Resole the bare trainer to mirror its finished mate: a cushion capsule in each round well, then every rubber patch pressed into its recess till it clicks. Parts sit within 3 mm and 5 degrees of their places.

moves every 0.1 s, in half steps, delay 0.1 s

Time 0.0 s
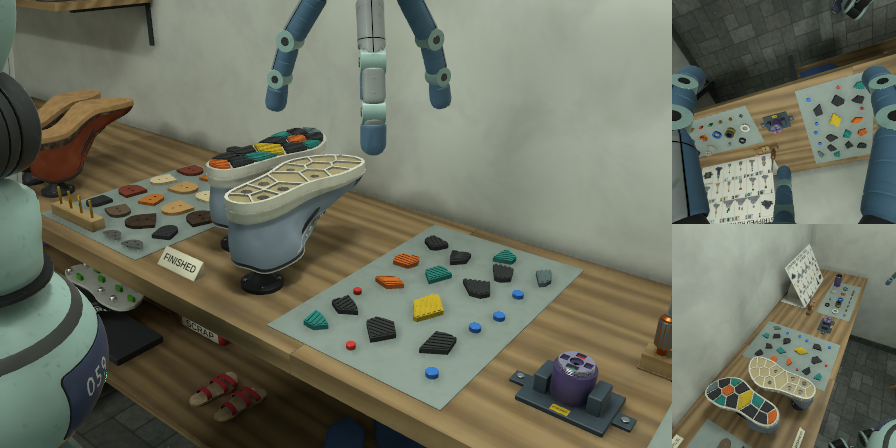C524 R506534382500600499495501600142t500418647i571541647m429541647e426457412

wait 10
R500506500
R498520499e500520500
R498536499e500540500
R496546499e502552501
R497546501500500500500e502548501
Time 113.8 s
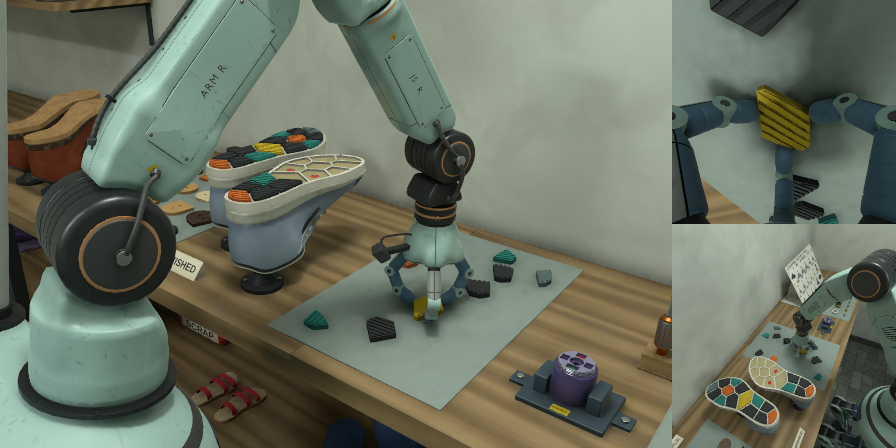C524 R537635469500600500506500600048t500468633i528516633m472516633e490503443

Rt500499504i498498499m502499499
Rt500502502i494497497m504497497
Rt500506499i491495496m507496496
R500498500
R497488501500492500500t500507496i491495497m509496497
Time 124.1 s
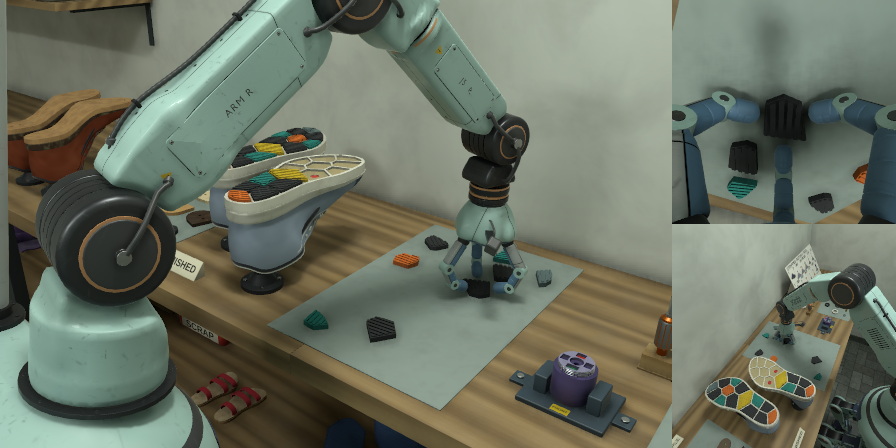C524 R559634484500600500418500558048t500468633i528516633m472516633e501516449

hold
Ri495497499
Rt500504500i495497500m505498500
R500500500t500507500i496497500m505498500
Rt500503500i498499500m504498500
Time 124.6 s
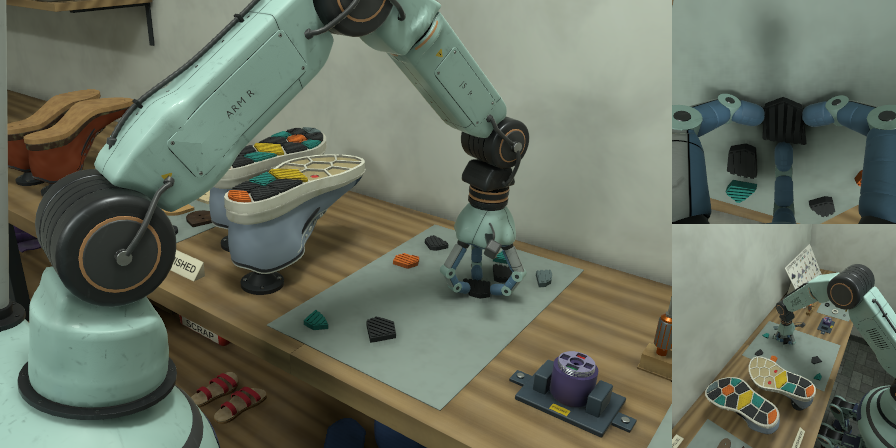C524 R559635484500600500418500558037t500473633i523513633m477513633e501517449

Rt500502498i497498498m502499498
Rt500504497i494496496m505496496
Rt500506496i491494494m508495495
hold
R500498500
R499488502500494500500
R496472502500486500500
R484450506500472500500
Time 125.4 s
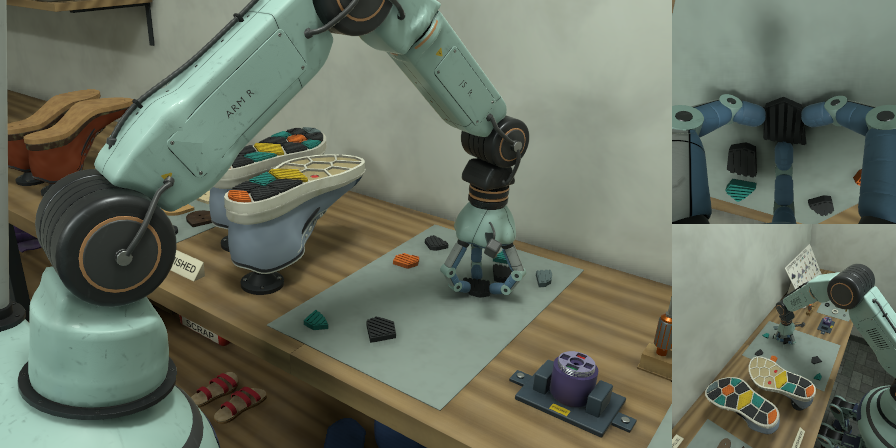C524 R559634484500600500417500556036t500473633i522513633m478513632e501516449

R471432511500460500500
R452422521500456500500
R439420529500454500500
R427424533500454500500
R423430535499456502500
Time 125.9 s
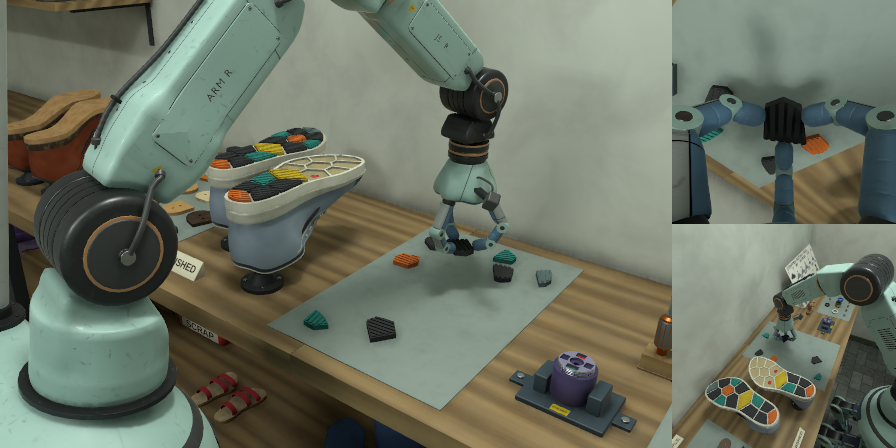C524 R549616489500600500403500524036t500473633i522513633m478513632e490505446

R419434537499456502500
R417440538499456502500
R413444540500454500500
R410448540502454501500
R409452542501454503500
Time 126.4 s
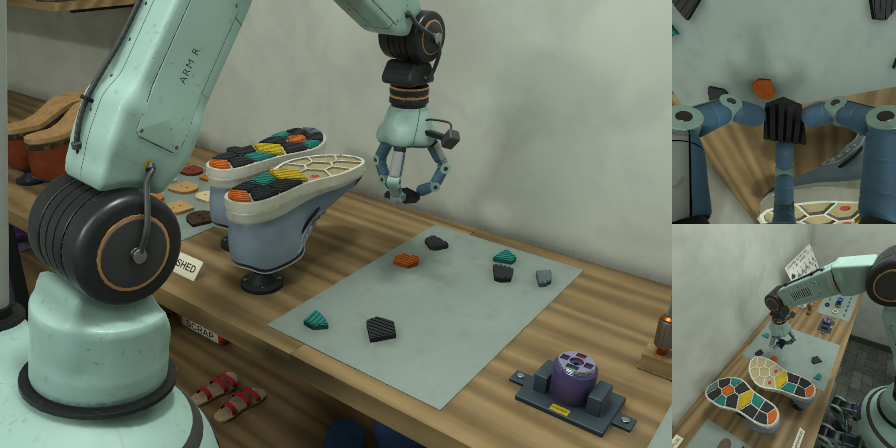C524 R527598499501600500402501482036t500473633i522513633m478513632e474494443

R408456544499454502500
R408462544499454502500
R405468544501456503500
R403478543501460503500
R406490543502466501500
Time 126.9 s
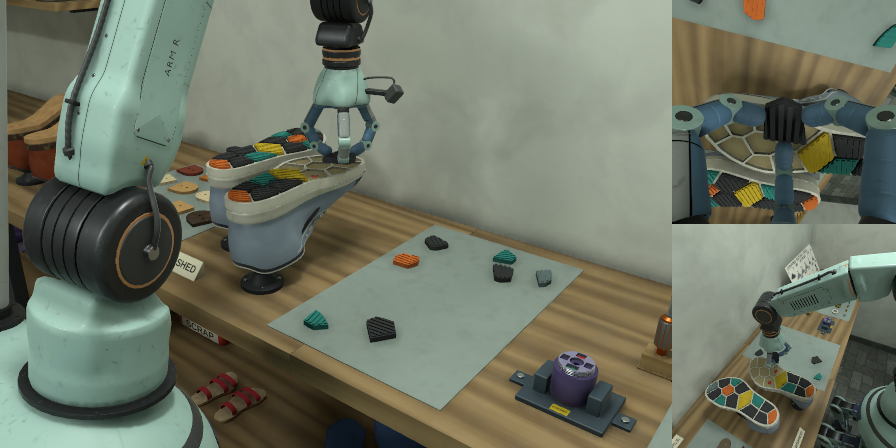C524 R501587511501600500419500442036t500473633i522513633m478513632e464490440

R422508537502474501500
R442522526501484503500
R467526516
R486522507500498500500
R497512501500500500500
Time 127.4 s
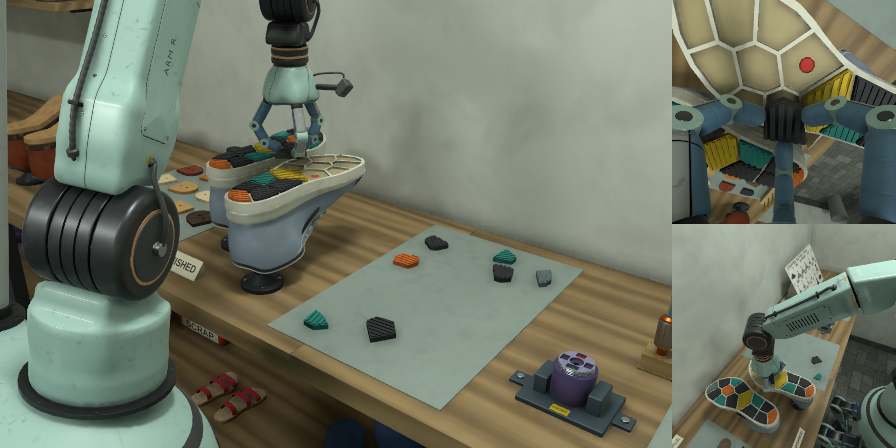C524 R483589520500600500432500426036t500473633i522513633m478513632e460490444

R500504500
hold
R500500500
hold
R500506500
R499510502
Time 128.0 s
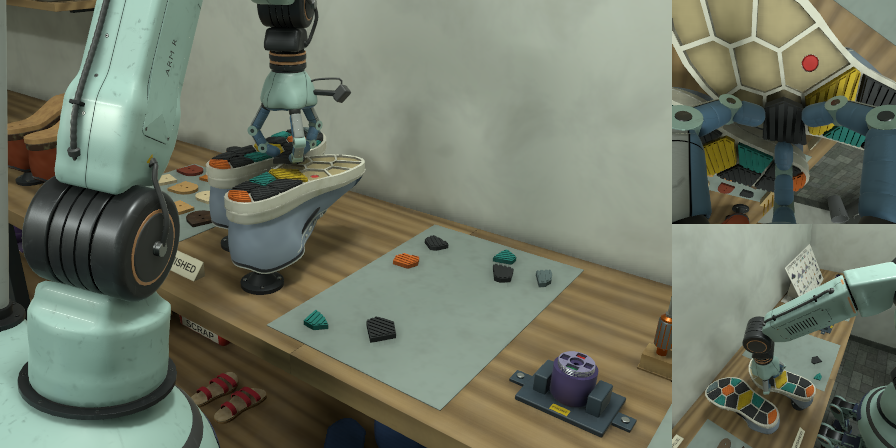C524 R482591520500600500432500426036t500473633i522513633m478513632e460491444

R499512502
R500510500
R501508498
R500506500t500505497i493495496m505497497
Rt500502499i498498499m502499499
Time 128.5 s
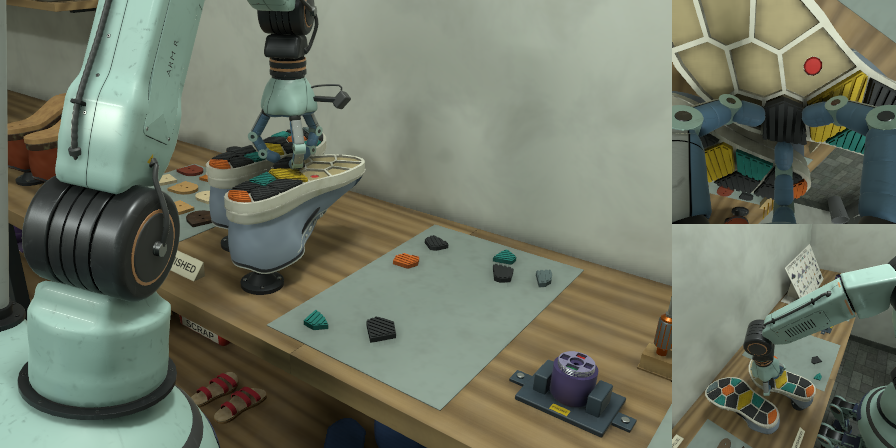C524 R482594520500600500432500426036t500473633i523513633m478513632e461491445

Rt500499500i501501500m499501500
Rt500497500i502501500m498501500
hold
Rm498501500
hold
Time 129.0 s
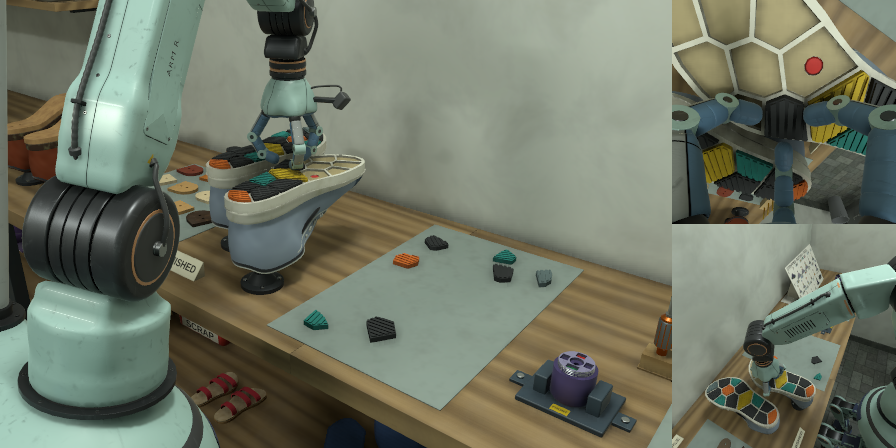C524 R482594520500600500432500426040t500470633i524514632m476514632e461491446

R500494500i501501500
R500488500t500502500i496498500m504498500
R501490498
R501494498t500506500
R500496500i496498500m504498500
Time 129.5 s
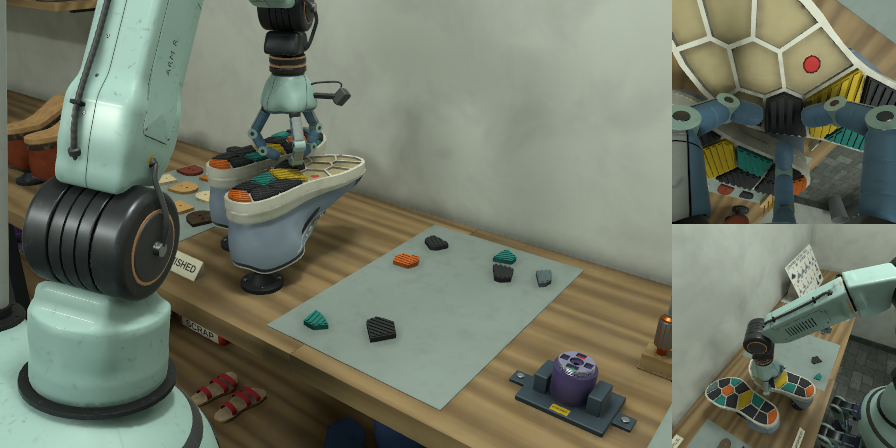C524 R482592520500600500432500426034t500473633i521512632m479512632e460491445

Rt500505500i496498500m504498500
R500498500t500503500i496498500m504498500
R500498500t500504500i496497500m504498500
Rt500504500i496497500m504498500
Rt500504500i496497500m504498500
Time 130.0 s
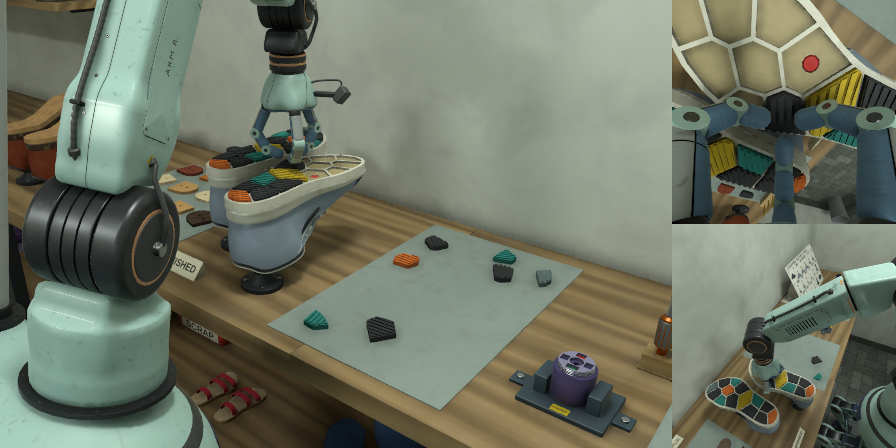C524 R482592520500600500432500426021t500480633i515509632m484509632e460491445

R500502500t500504500i496498500m504497500
Rt500504500i496498500m504497500
R498504499t500504500i496498500m504497500
R498504499t500505500i496498500m504498500
R500504500t500505500i496498500m504498500
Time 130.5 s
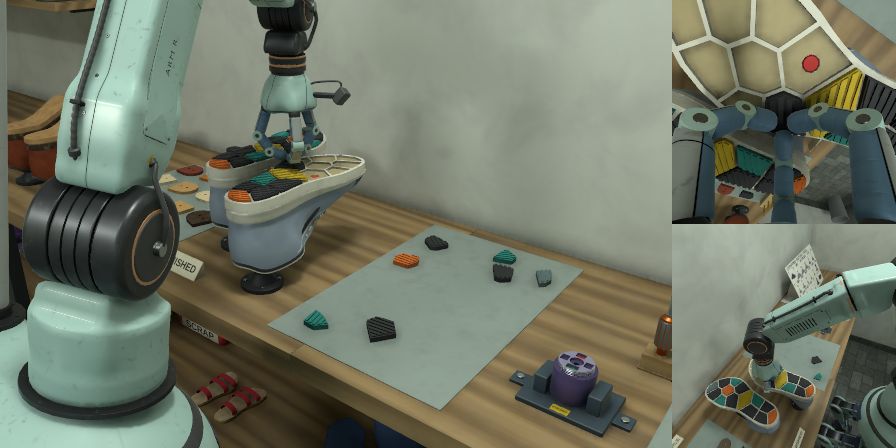C524 R482592520500600500432500426010t500485633i510506633m489506633e460491445

R501506498t500505500i496497500m504498500
R501508498t500505500i496497500m504498500
R500512500t500505500i496498500m504498500
R500518500t500505500
R498524499t500503498i496498497m504498497
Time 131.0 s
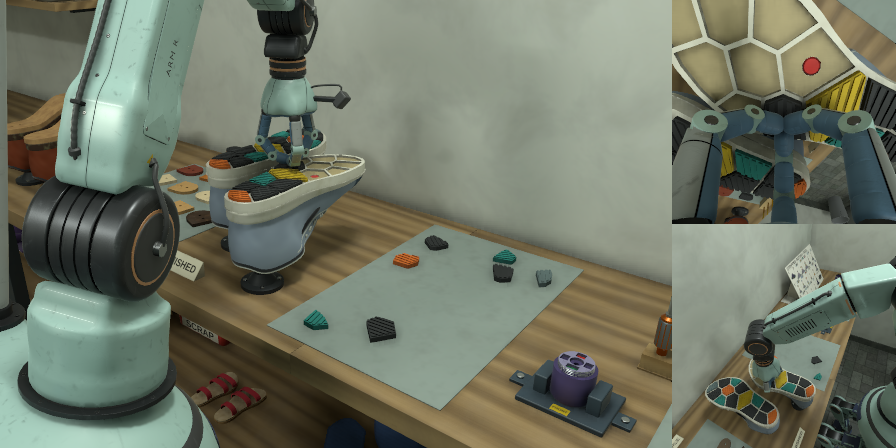C524 R482594520500600500432500426000t500492633i507504633m493504633e460491445

R498534499t500505497i492496495m507496495
R498540499t500506495i490494493m510494493
R498538499t500506497
Ri491495496m508495496
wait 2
R500510500t500504499i493496497m507496497
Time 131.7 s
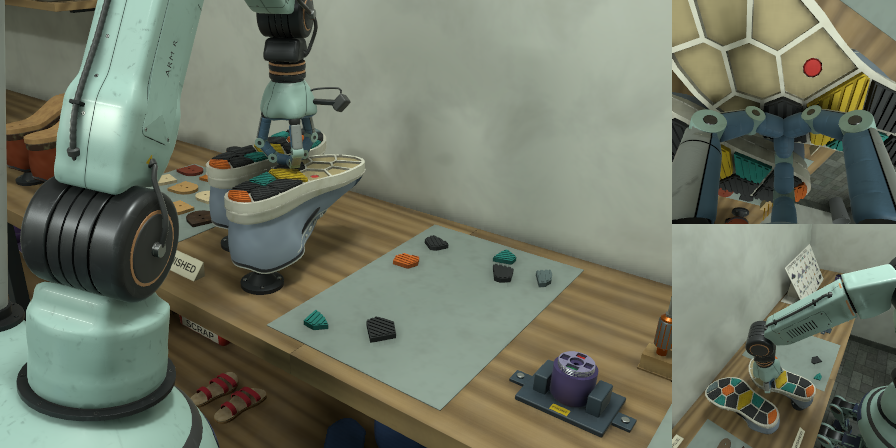C524 R482595520500600501432501426000t500493630i506503630m494503630e461491445

R500488500t500499501i499500500m501499500
R502476497500508500500t500484502i514509502m486509502
R507470486500522500500t500477504i523514503m477514503
R523472462500540500500t500478502
R539478439500556500500
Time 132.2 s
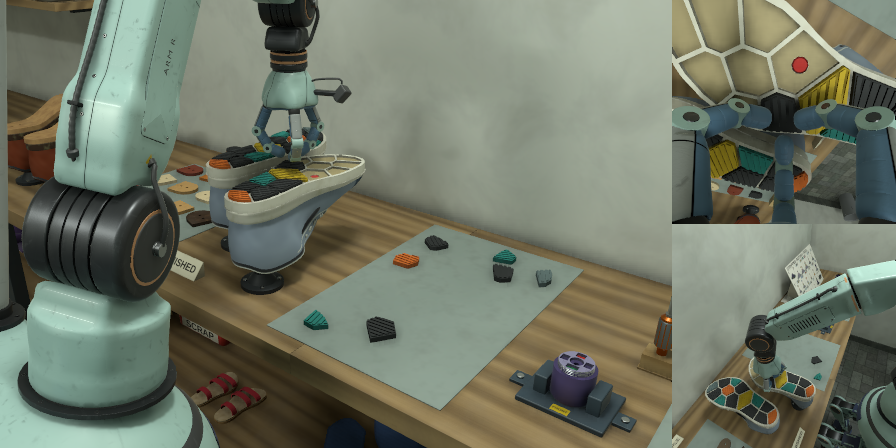C524 R483590517500600500424500434032t500475634i520512633m479512634e460490443

R549490420500566500500
R556506410498568499500
R559520405497568501500
R558530407497568501500
R556538407498568499500
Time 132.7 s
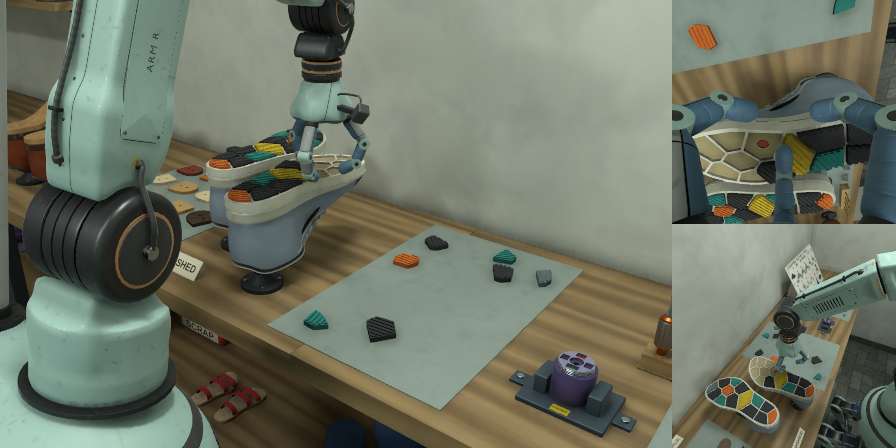C524 R497591494499600500400499491051t500466634i529517634m471517635e459485430

R554546409498568499500
R553552410498570499500
R550558415498568499500
R545564419498566499500
R541572421498568499500
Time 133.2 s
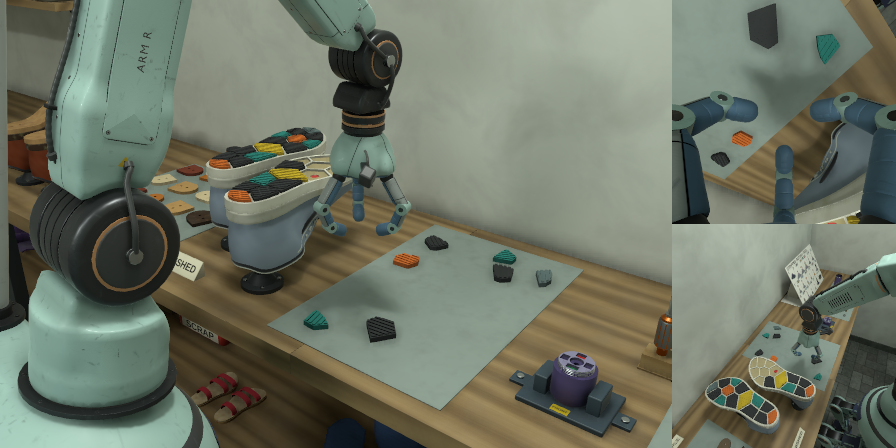C524 R512604470499600501415499553051t500467634i529517634m471517635e461485426

R533582433498562499500
R525588445498552499500
R515582464498536499500
R505570482498524499500
R499550494498512499500
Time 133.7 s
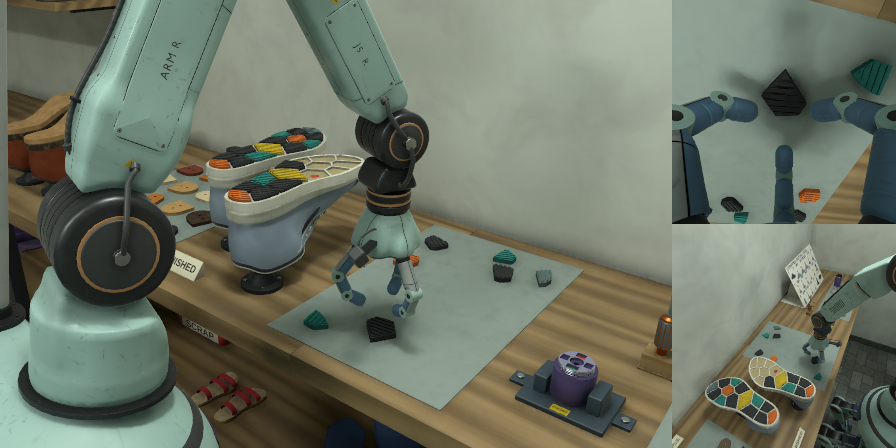C524 R518628455499600500451499587051t500467634i529517634m471517635e477492433

R498530499
R500514500
R500504500
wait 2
R500508500
R500516500
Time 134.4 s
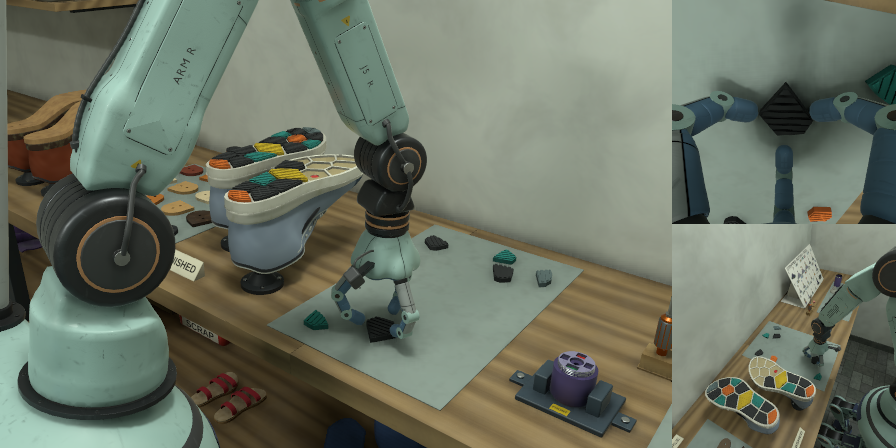C524 R518632455500600500452500588051t500467634i529517634m471517635e480494435

R500514500
R500508500t500506499i496498498m504497498
R500504500
Rt500504499i496498499
Ri495497499m505497499
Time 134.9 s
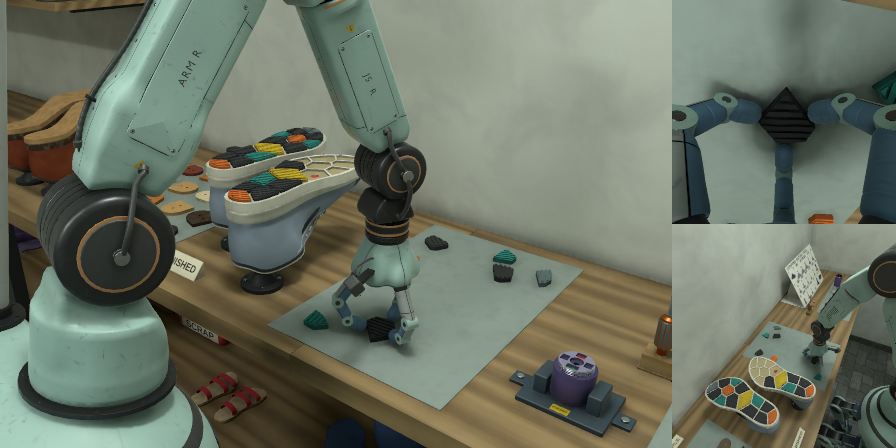C524 R518635455500600500452500588043t500472633i526515633m474515633e482495436

Ri496497500
Ri500499500m501500500
Rt500504499i498499499m502500499
Rt500507498i495498497m505498497
Rt500508497i491496496m509495496
Rt500507497i491495495m509494495
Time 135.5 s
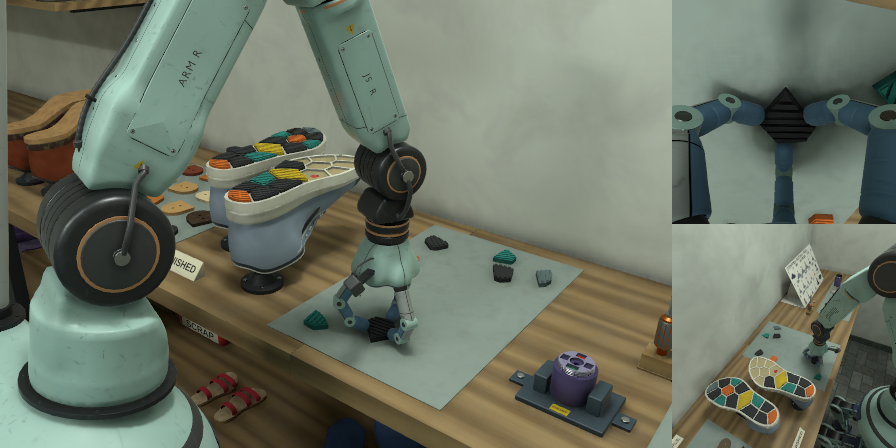C524 R518635455500600500452500588038t500474633i524514632m476514632e482495436

R500498500
R499488502500498500500
R498470503500496500500
R494444508500492500500m509495496
R492422519500488500500
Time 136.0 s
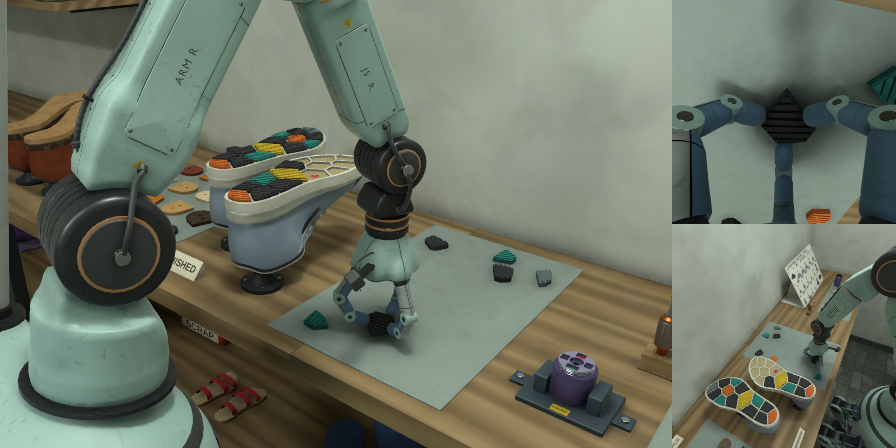C524 R518632455500600500451500587038t500474633i523514632m476513632e479494435

R485408533500486500500
R479404549500486500500
R472408563500486500500
R467416574500486500500
R464426582501486503500
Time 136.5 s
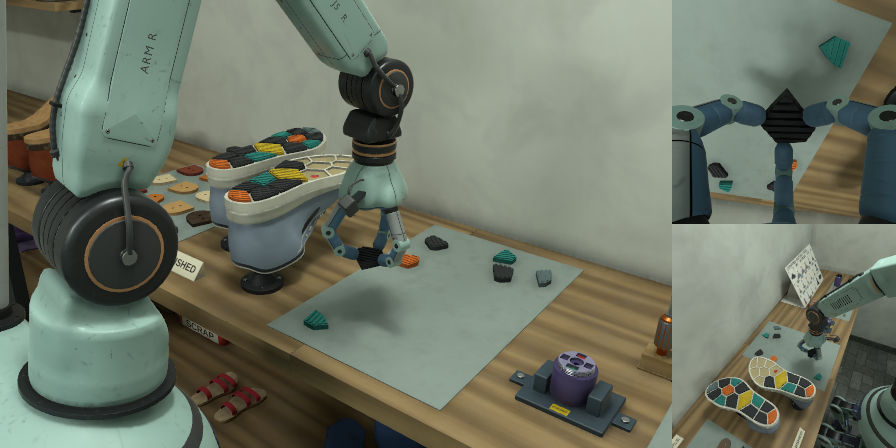C524 R513608466501600500440501580037t500474633i523513632m476513632e463485427

R461436590501486503500
R459446596502488501500
R457454599502488501500
R456466601502488501500
R456478601501488503500
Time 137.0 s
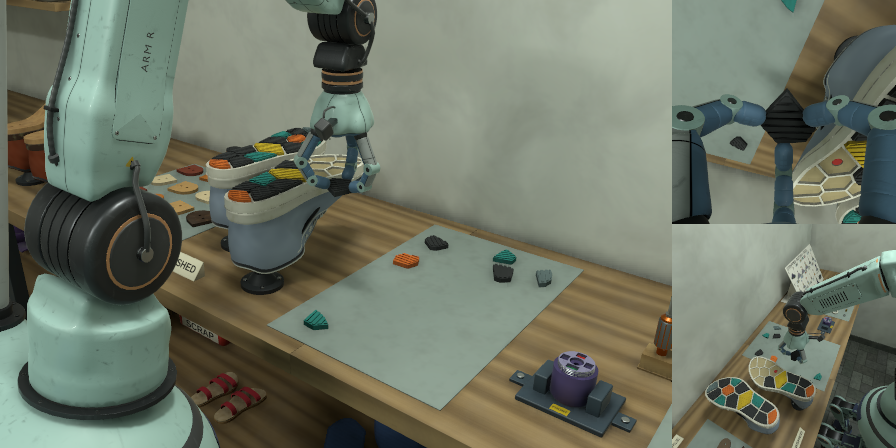C524 R501590493501600500430501571037t500474633i523513632m476513632e460485430

R462494588501492503500
R470506569502496501500t500507496i491496496m509496496
R482514541
R491518520
R498512506
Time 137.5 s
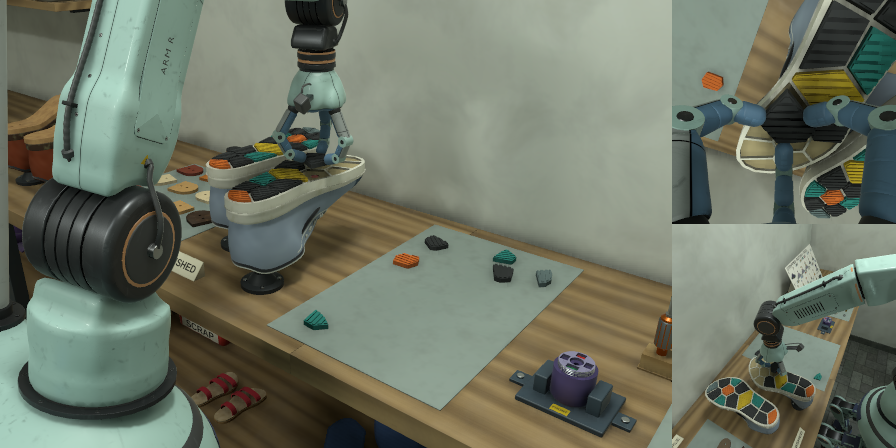C524 R494589511500600500426500568037t500474633i523514632m476514633e462489439

hold
R500500500
hold
R500502500
R501506498
R502510497
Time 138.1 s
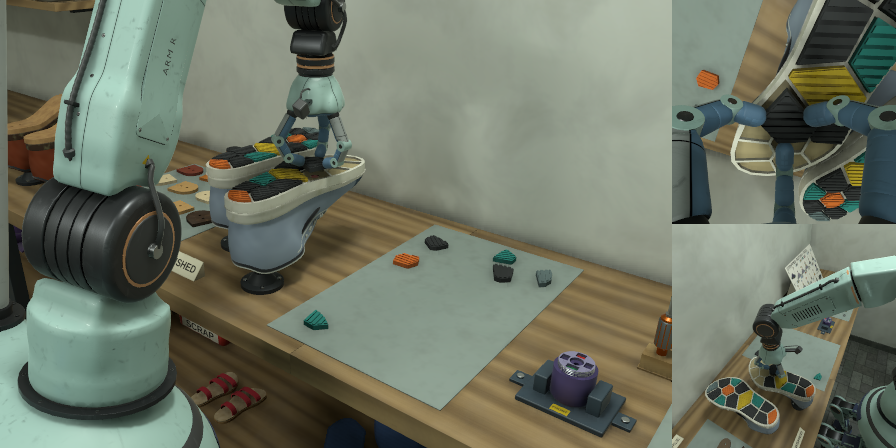C524 R493591512500600500426500568038t500474633i523514632m477514633e462489440

R501512498
R500510500
R500508500
R500506500t500505498i493497497m507496497
Rt500502499i498499499m502498499
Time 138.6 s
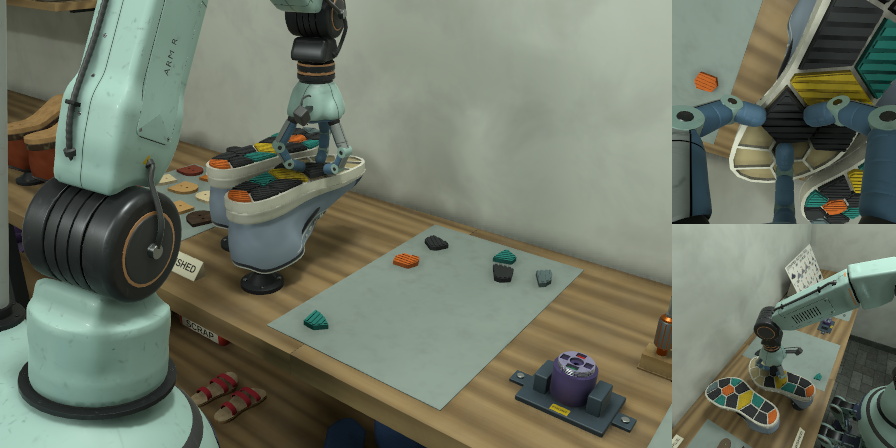C524 R493594512500600500426500568038t500474633i523514633m476514633e463490441

Rt500499500i501500500m499501500
Rt500497500i503501500m498501500
Rm498501500
hold
Ri501501500
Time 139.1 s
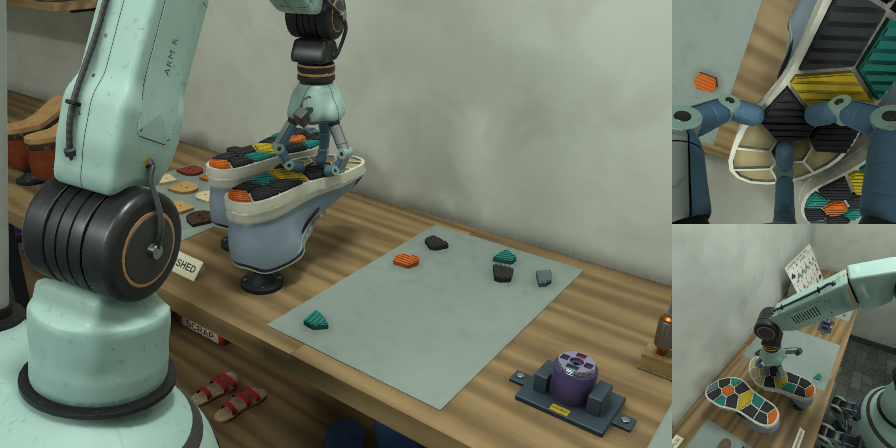C524 R493594512500600500426500568042t500472633i525515632m475515633e463490441

R500494500
R500488500t500506500i496498501m505497500
R500490500
R498494499i496497500m505497500
Rt500503500i495497500m505496500
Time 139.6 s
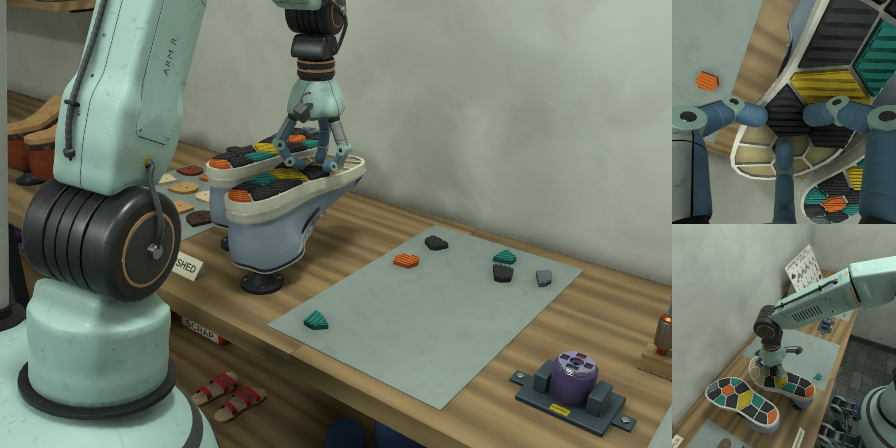C524 R493592512500600500426500568034t500476633i523513633m478513633e462490441

R500498500t500502500i495497500m505497500
R499498502t500503500i495497500m505497500
R497498501t500503500i495497500m505497500
Rt500504500i495497500m505497500
Rt500504499i495497499m505497499
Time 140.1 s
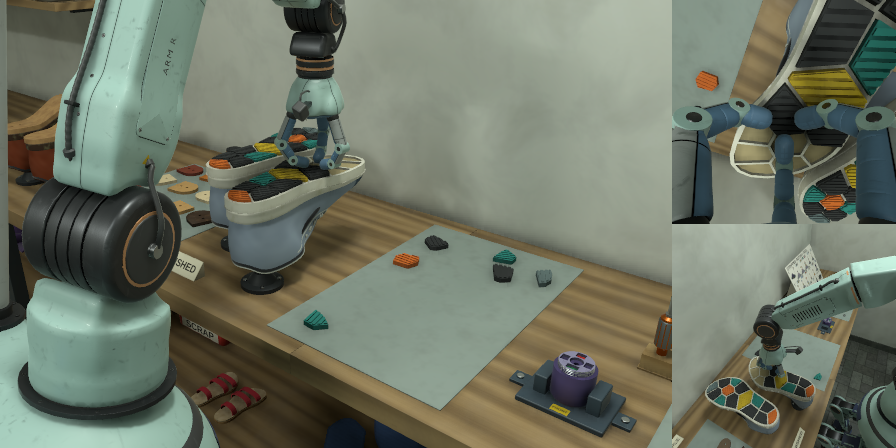C524 R493592512500600500426500568019t500481633i515509633m486509633e462489440

Rt500504499i495497499m505497499
R498502499t500504500i495497500m505497500
R497504501t500504500m504497500
Rt500504500i496498500m504497500
R500504500t500504500i495497500m505497500
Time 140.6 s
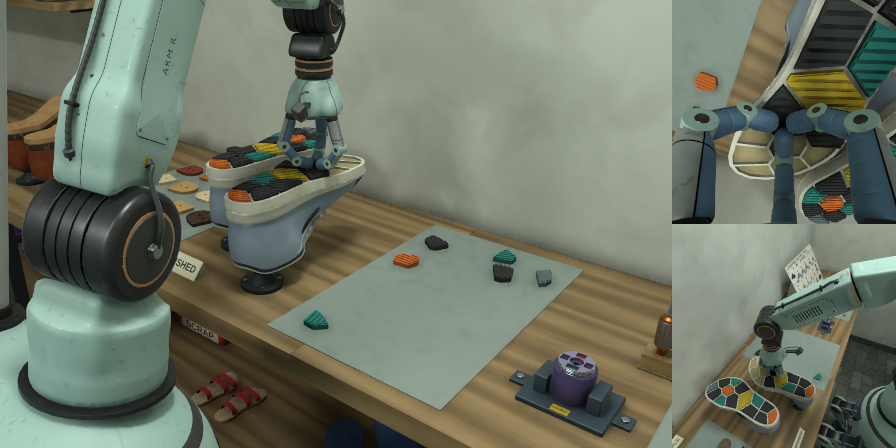C524 R493592512500600500426500568006t500486632i509505633m492505633e462489440

R500506500t500505500i495497500
R498510499t500505500
R500512500t500505500m503499499
R500518500t500505500
R500526500t500502498i495498497m505498497
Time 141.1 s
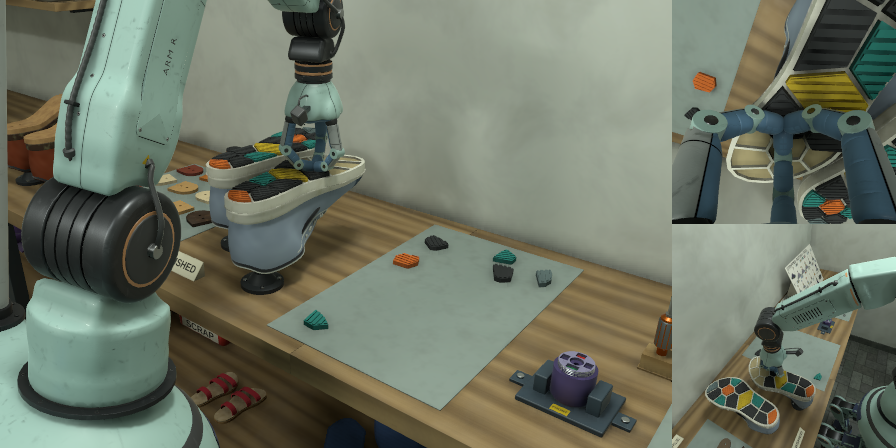C524 R492593512500600501426499568000t500492633i507503633m494503633e462490441

R500534500t500503497i493497496m507497496
R500540500t500505496i490495494m510495494
R500538500t500506497i489495494m511495494
hold
Rm510495496
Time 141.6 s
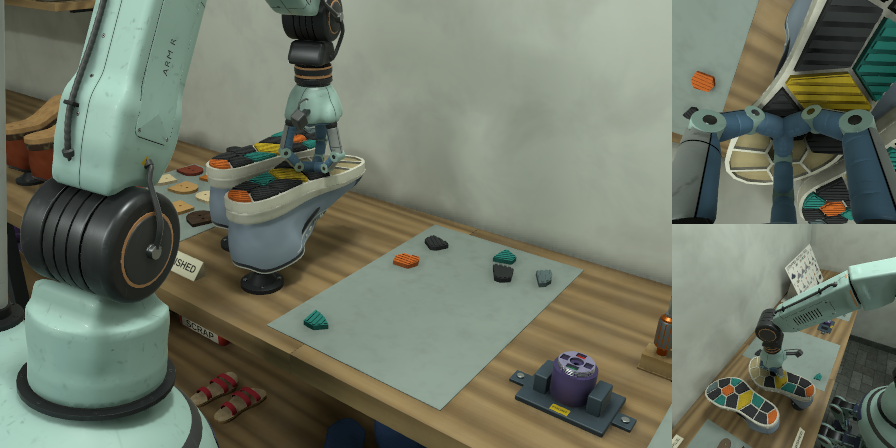C524 R493595512500600502426499568000t500492630i506502630m494502630e462490441

hold
R499532497
R499512497t500501500i495498498m505498498
R499490497496502499500t500496502i502502501m498502501
R499478494497506501500t500482503i516510501m483510501
R501470488500510500500t500482503i517510501m483511501
R505472465500518500500
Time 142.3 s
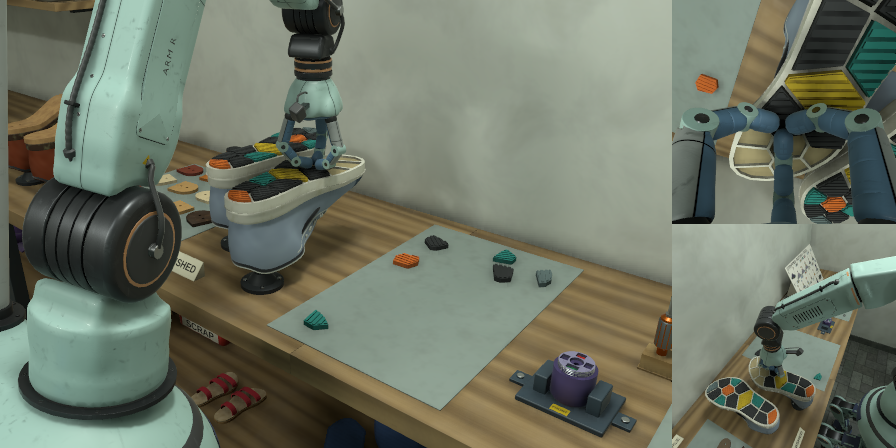C524 R492591511500600500429500570016t500482633i513507632m487507632e462489440

R507478440500524500500t500495500
R508498416500530500500t500499499m498501500
R506522405499530502500
R506540405497530501500
R507550408498530499500
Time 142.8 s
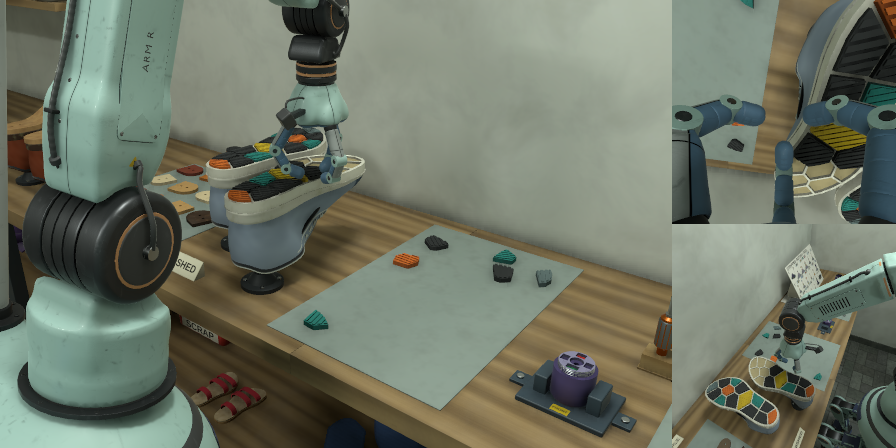C524 R494593489500600500450499587037t500473633i523513633m477513633e456484425

R505560414498530499500
R504566418498532499500
R500572425498532499500
R497578433500530500500
R496584442500526500500
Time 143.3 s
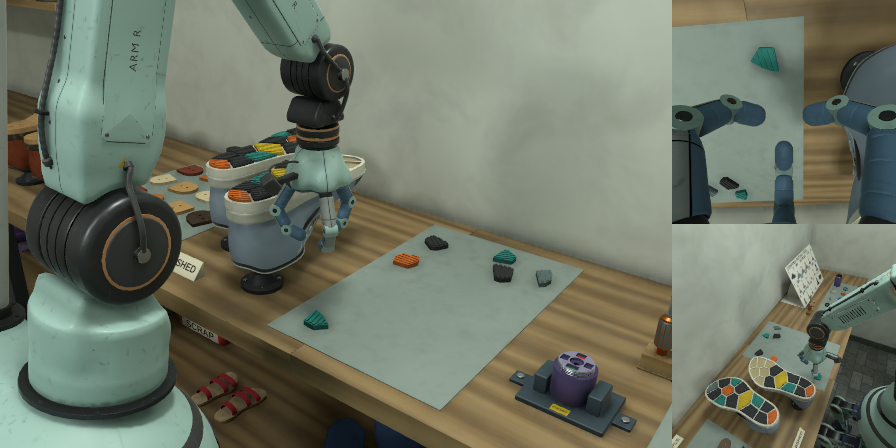C524 R495609469500600500475500597037t500473633i523513633m477513633e455483423

R495588453498524499500
R496578471498518499500
R496564485500510500500
R496544495500504500500
R498528499
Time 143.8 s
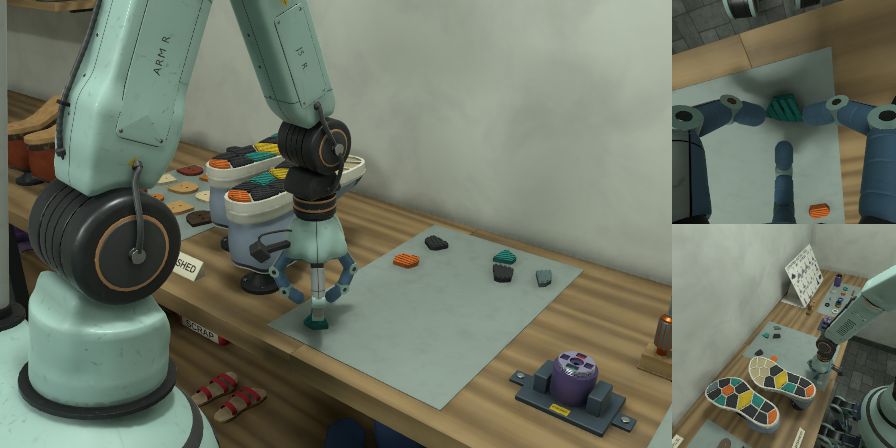C524 R494630460500600500491500600037t500473633i523513633m477513633e467489434

R500512500
R500504500
hold
hold
R500508500
R500516500
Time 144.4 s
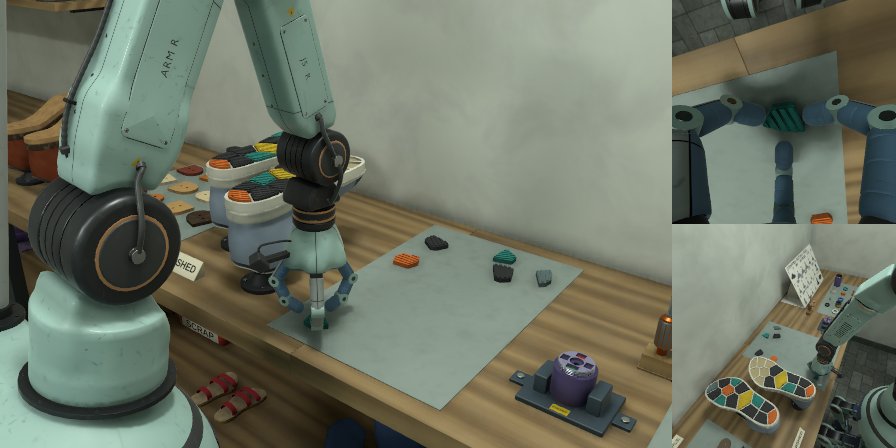C524 R494632460500600500491500600037t500473633i523513633m477513633e469490435

R502514501500502500500
R500508500t500506500i495498500m505497500
R500504500
Rt500505500
Rt500503500i496497500m505497500
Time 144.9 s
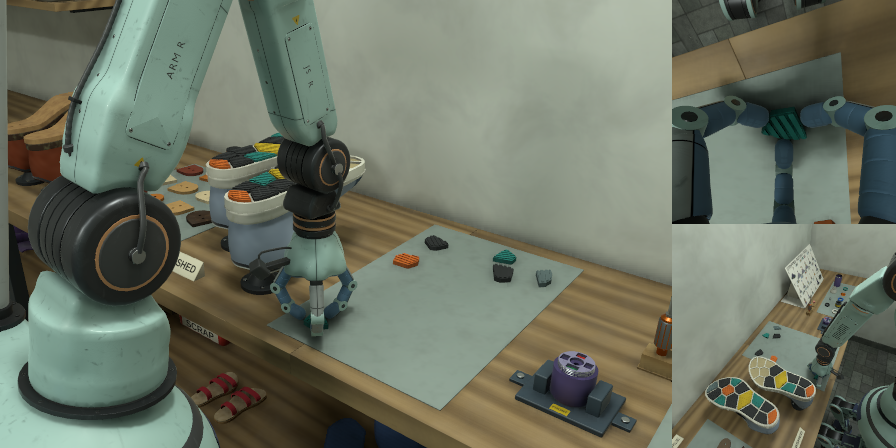C524 R494635460500600500492500600028t500478633i520512633m481511633e471491438

Rt500498500i496497500m500500499
Rt500499499i498499499m502499499
Rt500502498i496498497m505497497
Rt500505497i495498496m507496496
R500498500500498500500t500504498
R500486500500490500500t500504498i495497497
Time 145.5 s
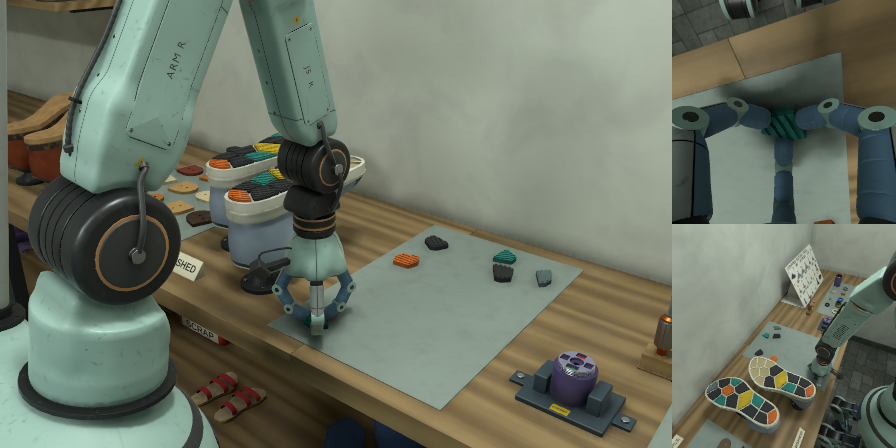C524 R494635460500600500491500600025t500479632i518510632m482510632e471491437

R500470500500480500500
R499444504500462500500
R498420513500446500500
R496402524500438500500
R495396535500436500500t500505497i493497496m507496496
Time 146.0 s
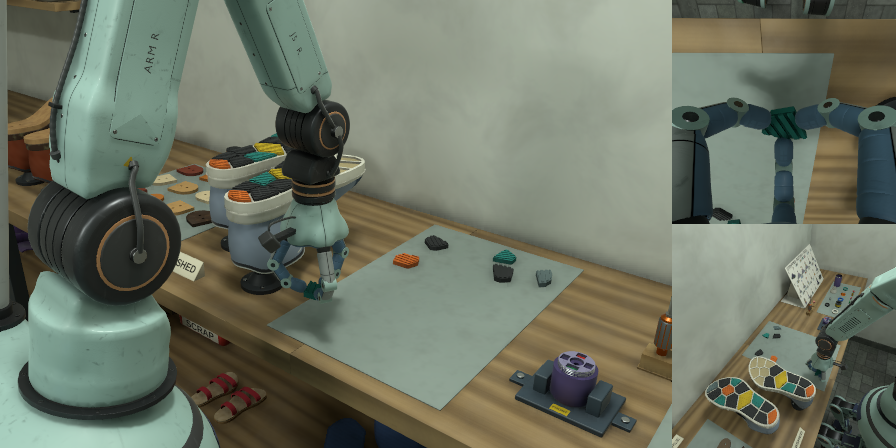C524 R493620462500600500459500591025t500479632i518510632m483510632e462486429

R495398550499436502500i492496496m508495496
R493404563499436502500t500506497m508495495
R491414581499434502500
R489426591500434500500
R489440601502434501500m508494495
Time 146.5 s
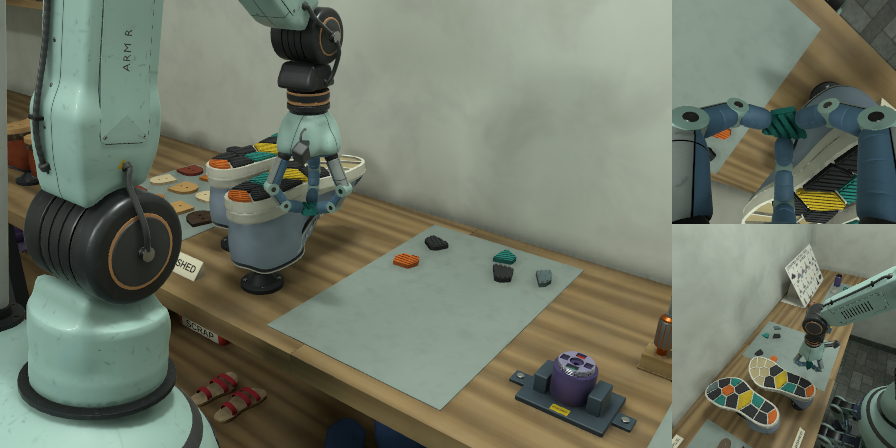C524 R492594479501600500415501552025t500479632i518510632m483510633e452482418

R489452609501434503500
R489468613501436503500
R486480616502438501500
R486494616503442499500
R488506610503450499500
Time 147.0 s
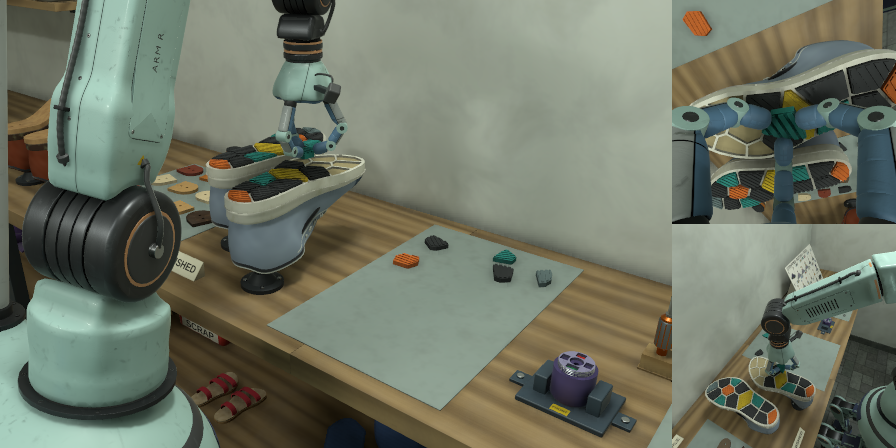C524 R488584512500600500401500488025t500479632i518510632m482510633e460488437

R491518593502464501500
R493528570502478501500
R496530538
R498524518503498499500t500505498i493496496m507495496
R499514504t500504498i494497496m506495496
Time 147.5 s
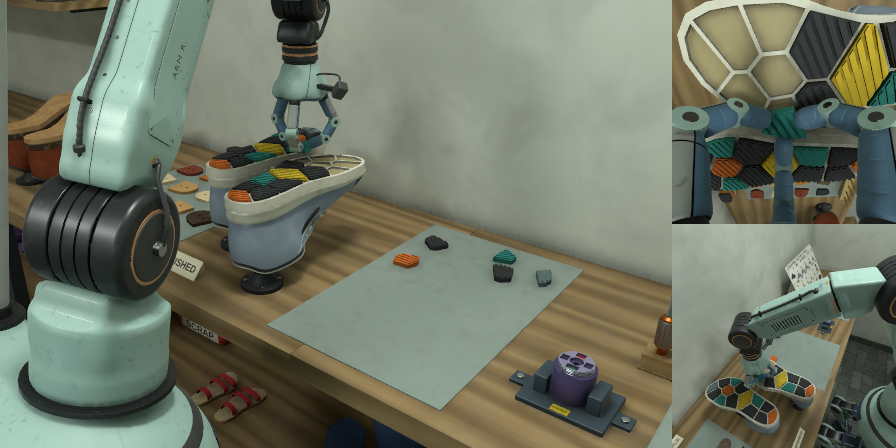C524 R486590528500600500405500470025t500479632i518510632m482510633e462494451

Ri495497497
R500500500500500500500t500504498m505496496
hold
hold
R500506500500502500500
R500510500
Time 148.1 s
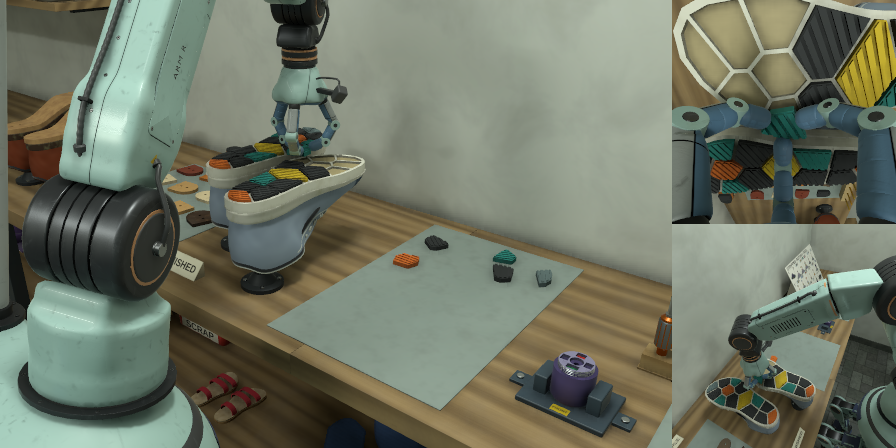C524 R486591528500600500405500470025t500479633i518510632m482509632e463495451

R500512500500502500500
R500510500
R500508500
R500506500t500503499i496498498m504497498
Rt500501499i499499499m501499499
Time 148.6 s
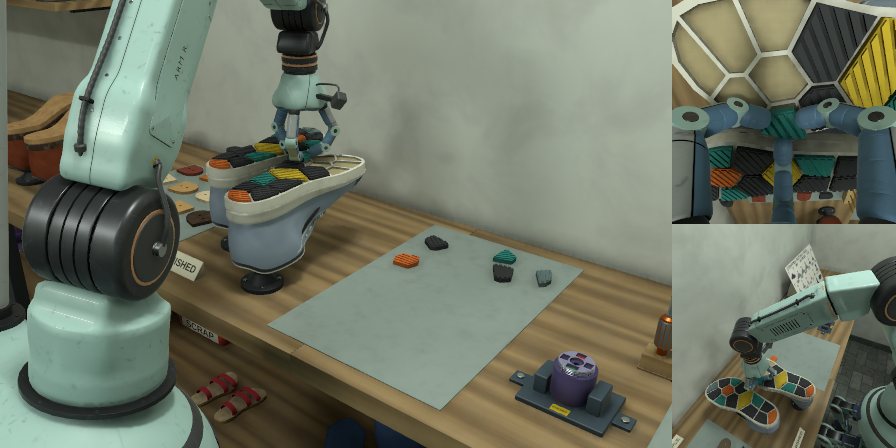C524 R486594528500600500404500471025t500478633i518510632m482509632e463495452

Rt500499500i501501500m499501500
Rt500497500i502501500m498501500
Ri502501500
Rt500499500i502501500m498502500
hold
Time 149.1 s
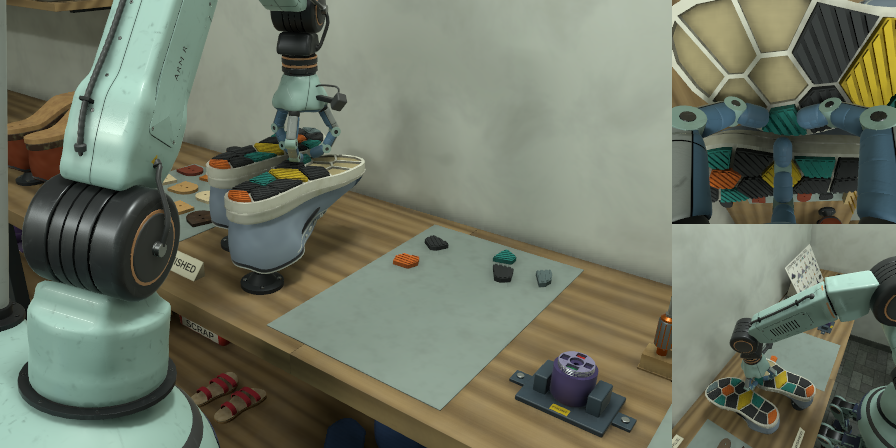C524 R486594528500600500404500471029t500476633i519511632m480510632e463495452

R500494500i501501500
R500490500t500506500i496498500m504498500
R500490500
R500492500t500505500i496498500m504498500
Rt500504500i496498500m504498500
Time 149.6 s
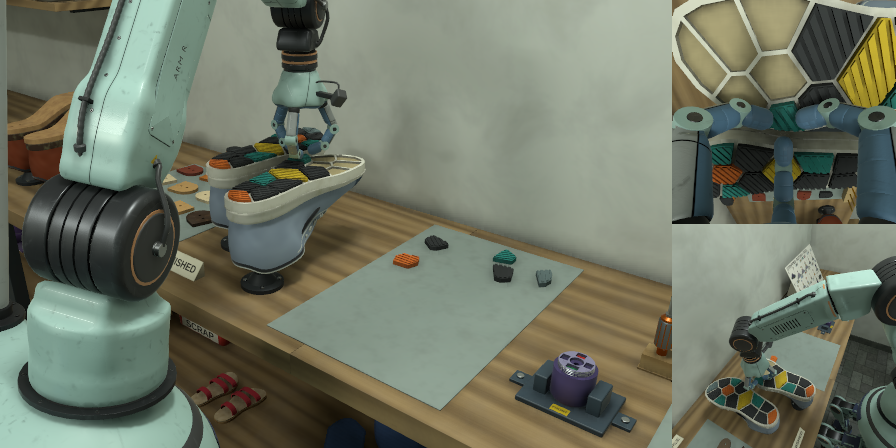C524 R486592528500600500404500471023t500481633i517510632m483509632e463495452

R498496499t500503500i496498500m504498500
Rt500503500i496498500m504498500
R500500500t500504500i496498500m504498500
R499504502t500504500i496498500m504498500
R499504502t500504500i496498500m504498500
